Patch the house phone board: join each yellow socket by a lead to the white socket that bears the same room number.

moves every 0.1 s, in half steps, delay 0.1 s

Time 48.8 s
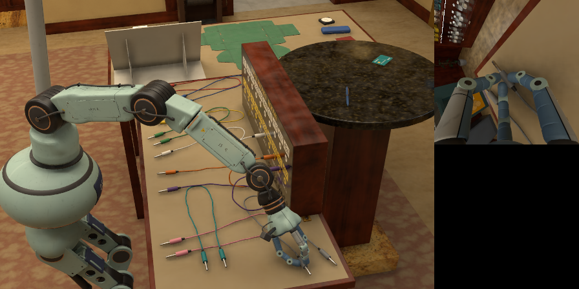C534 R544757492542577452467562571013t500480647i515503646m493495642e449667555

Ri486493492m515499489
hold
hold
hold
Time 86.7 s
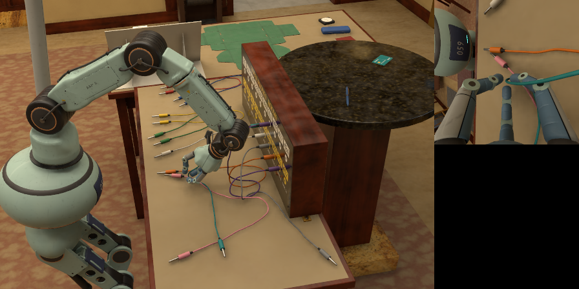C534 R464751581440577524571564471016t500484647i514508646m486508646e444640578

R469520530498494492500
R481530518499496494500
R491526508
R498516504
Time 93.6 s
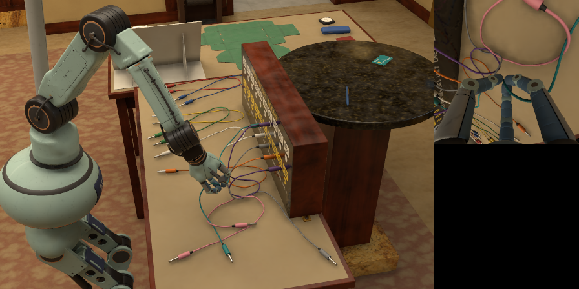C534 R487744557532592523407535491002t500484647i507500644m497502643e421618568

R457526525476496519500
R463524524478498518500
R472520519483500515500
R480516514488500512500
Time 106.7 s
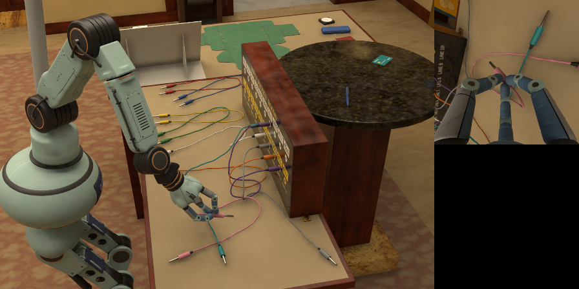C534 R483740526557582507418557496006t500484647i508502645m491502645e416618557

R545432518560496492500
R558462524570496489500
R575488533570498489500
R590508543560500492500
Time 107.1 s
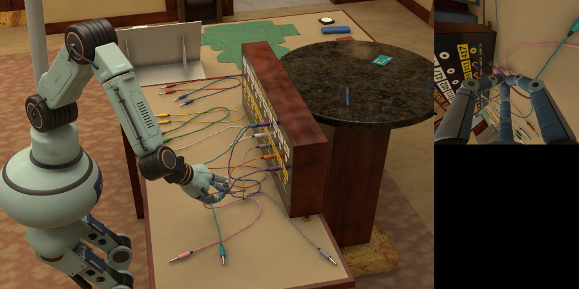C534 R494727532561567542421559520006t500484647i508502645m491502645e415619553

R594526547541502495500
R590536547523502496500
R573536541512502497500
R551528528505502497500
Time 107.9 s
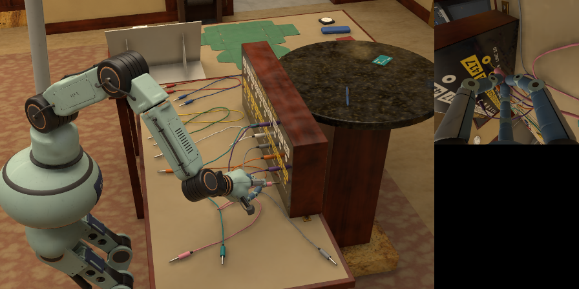C534 R519736545563552558423553536006t500484647i508502645m491502645e433640548

hold
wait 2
R501500502500502500500
R502498503501504497500
R503498505501506497500
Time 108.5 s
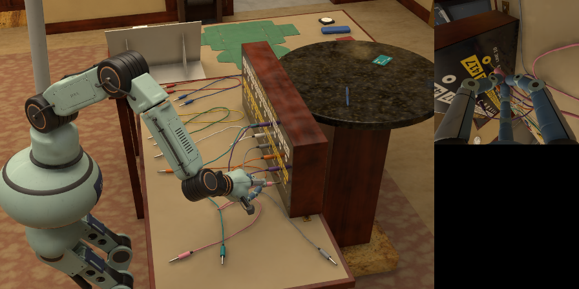C534 R519736545564552557424554537006t500484647i508502645m491502645e433640548

R503498505501506497500
R505498504
R508500502
R514500504
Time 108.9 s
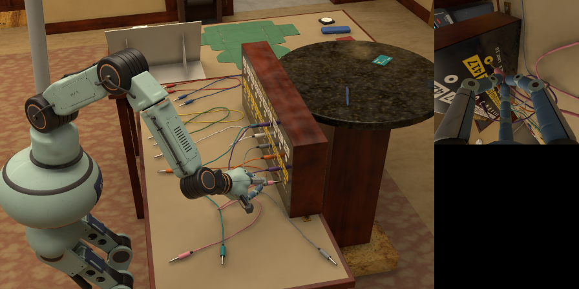C534 R520735546567550555426555540006t500484647i508502645m491502645e433639549

R519500505
R524498505
R527498503
R526498501
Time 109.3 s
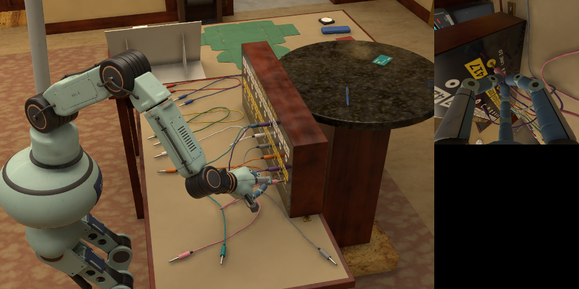C534 R524735547567550555426555539006t500484647i508502645m491502645e434641549

R529496502
R529498502
R531498505
R526500505m513495493
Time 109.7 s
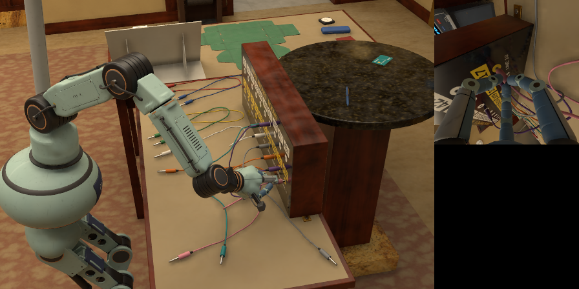C534 R528734547566550555426554539008t500484647i509505645m492505645e436643550

R518500503i487495493
R516502504
R515502505
hold
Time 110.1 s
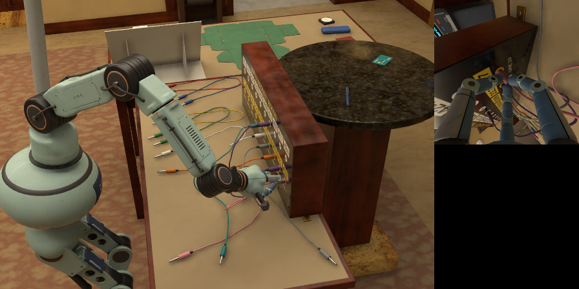C534 R530734547566551555426554539009t500484647i509507646m492507646e437644550

hold
R502502503i506501501m493501501
R491502501i507501501m492501501
R491502501i507502502m492502502
R490500499i503502501m497501501
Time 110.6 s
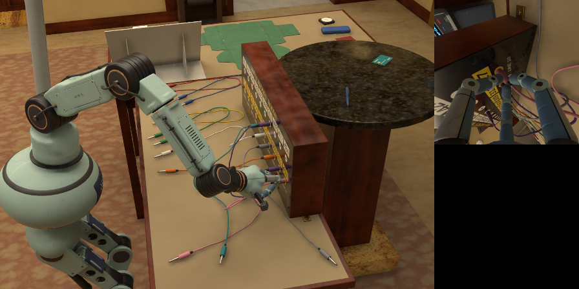C534 R529734547567550555426555539015t500484647i513507646m486507646e436643550

R483492491i500501500m501500500
R472484484498496501500i498500500
R448474482496486500500
R422466485493472500500
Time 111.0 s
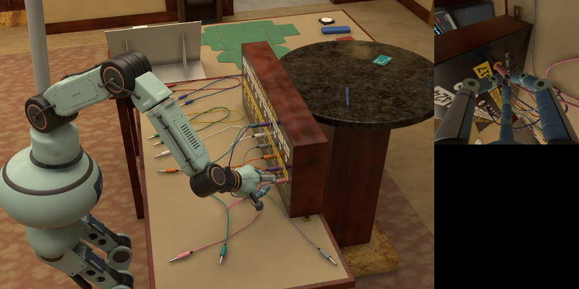C534 R524732545565551556425555537017t500484647i514508647m486508647e434641549

R410470501490456499500
R408478521487440498500
R416490535485430497500
R426496543484424493500
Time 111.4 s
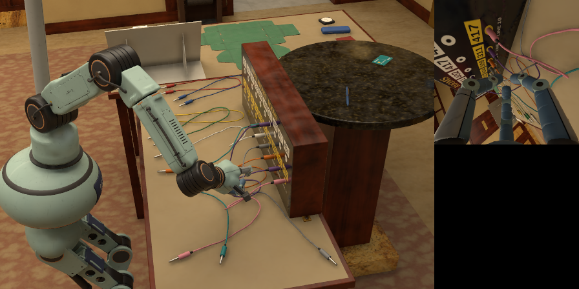C534 R505726547544555571419558504016t500484647i514508647m486508647e428635547

R436500549486424492500
R441504553485420490500
R449508555487418486500
R455510554489418485500
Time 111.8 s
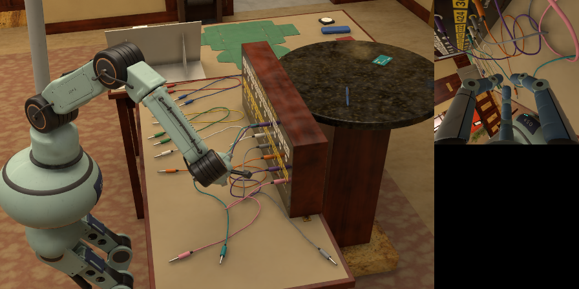C534 R490727558505562578435562455016t500484647i513508647m486508647e431635550

R461510553491418484500
R466512552494418482500
R470514552499418482500
R472514551499418482500
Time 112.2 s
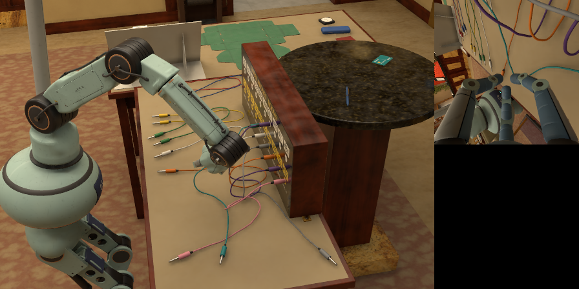C534 R481730569469568566481564426016t500484647i513508647m486508647e436637559

R472516551502416480500
R474518550505420481500
R475522549509418483500
R477524548510418485500
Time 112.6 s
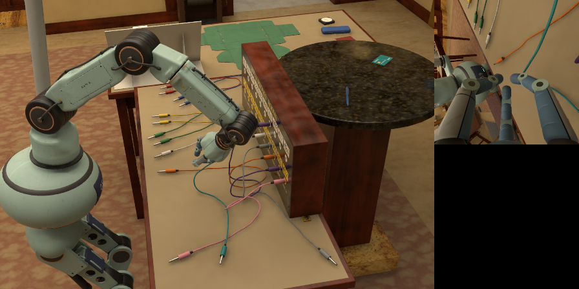C534 R474733579446573541536565433016t500484647i513508647m486508647e440636571

R477528548513420486500
R476532546515422489500
R474540543516426491500
R476546537515434494500
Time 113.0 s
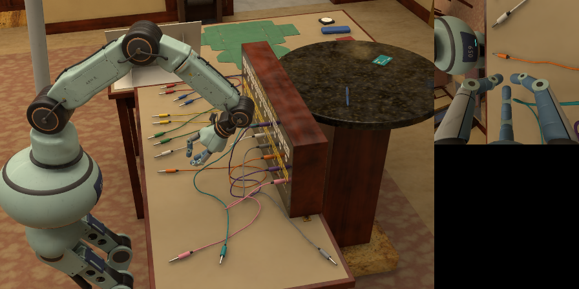C534 R468740588437576513572564473016t500484647i513508647m486508647e441636584

R477546528511452496500
R481542516506472499500
R488528507503486498500
R494516501502496499500
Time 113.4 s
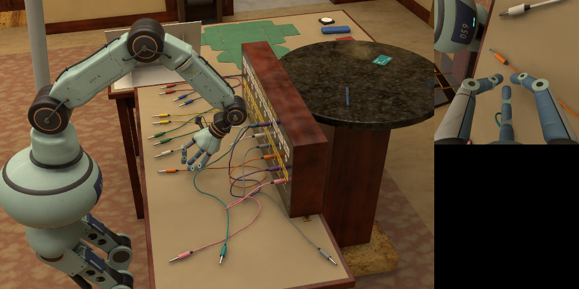C534 R464750593437577498577563502016t500484647i513508647m486508647e443638593

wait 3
R500500500
hold
hold
R486500504
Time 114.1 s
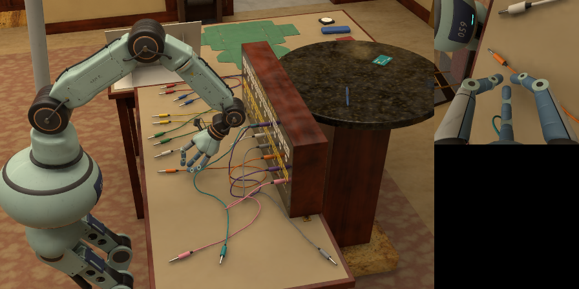C534 R463751593437578498578563503016t500484647i513508647m486508647e443638593

R470502508
R459508513
R455516515
R465526511
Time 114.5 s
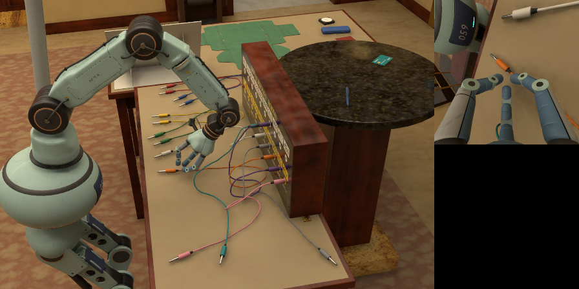C534 R458752594437578498578563502016t500484647i513508647m486508647e441636594

R481534507
R492528502
R498516501
Rm500503501
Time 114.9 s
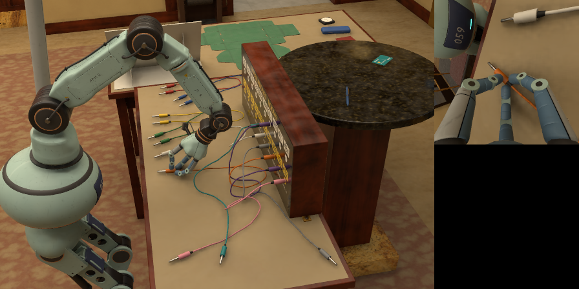C534 R453757596437578498578563502013t500484647i512505646m487505646e442637595

Ri502505502m499505502
Ri503506502m499506502
Ri503507503m499507503
Ri489497496m512497496
Ri480493490m521493490
Ri482494490m518493490
